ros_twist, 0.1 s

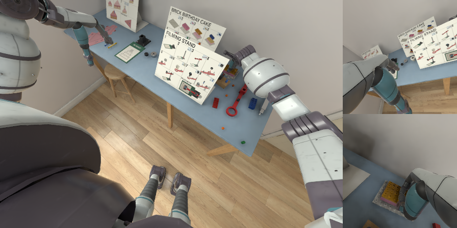R 920 -192 29, 5 8 -100, 93 -36 2, 0, tips 25 51 128, 28 68 131, 9 54 84. L 492 449 344, 0 0 -100, -100 0 0, 119, tips 21 14 152, 30 -130 154, 6 -130 154. Base. Camera 160 19 679, 39 13 -91, 31 -95 0

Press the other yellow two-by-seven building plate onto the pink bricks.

right_twist: {linear: {x: 0.003, y: 0.000, z: 0.043}, angular: {x: 0.00, y: 0.00, z: 0.00}}
right_gripper: {position: 0.000}
right_thumb: {thumb_x: -0.008, thumb_y: -0.040, thumb_z: 0.027}
right_index: {index_x: -0.007, index_y: 0.038, index_z: 0.018}
right_middle: {middle_x: 0.000, middle_y: -0.009, middle_z: 0.041}
left_twist: {linear: {x: 0.000, y: 0.000, z: 0.000}, angular: {x: 0.00, y: 0.00, z: 0.00}}
left_gripper: {position: 0.119}
left_thumb: {thumb_x: 0.000, thumb_y: 0.000, thumb_z: 0.000}
left_index: {index_x: 0.000, index_y: 0.000, index_z: 0.000}
left_middle: {middle_x: 0.000, middle_y: 0.000, middle_z: 0.000}
cmd_vel: {linear: {x: 0.000, y: 0.000}, angular: {z: 0.00}}
